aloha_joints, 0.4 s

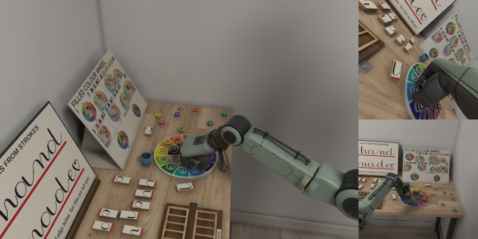R joints 26 1 101 -3 -62 -23, 544 -237 33, -4 -29 -96, 99 -15 1, 9, tips 18 36 148, 22 74 149, 9 54 76, -14 52 68. Torso joints 712. Base. Camera 475 568 815, 13 -80 -59, -99 -17 2
[0.456, 0.021, 1.768, -0.045, -1.082, -0.402, 0.08, 0.018, 0.036, 0.148, 0.022, 0.074, 0.149, 0.009, 0.054, 0.076, -0.014, 0.052, 0.068, 0.712, 0.000, 0.000, 0.000]

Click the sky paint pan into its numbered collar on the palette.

[0.455, 0.023, 1.773, -0.048, -1.090, -0.401, 0.09, 0.018, 0.035, 0.148, 0.021, 0.075, 0.149, 0.009, 0.054, 0.076, -0.014, 0.052, 0.068, 0.713, 0.000, 0.000, 0.000]
